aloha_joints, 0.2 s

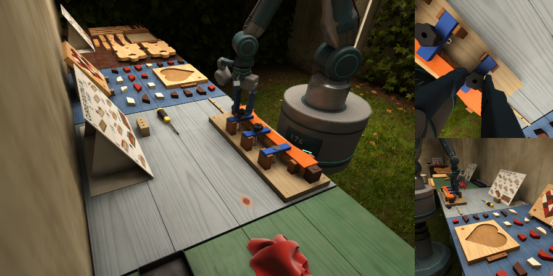R joints 40 16 137 1 26 133, 304 -229 111, 0 0 -100, 11 -99 0, 35. Torso joints 173. Base. Camera 1054 260 597, -62 -53 -58, -66 75 3
[0.698, 0.284, 2.393, 0.009, 0.462, 2.328, 0.39, 0.173, 0.000, 0.000, 0.000]

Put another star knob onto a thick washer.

[0.703, 0.278, 2.418, -0.011, 0.444, 2.854, 0.00, 0.173, 0.000, 0.000, 0.000]
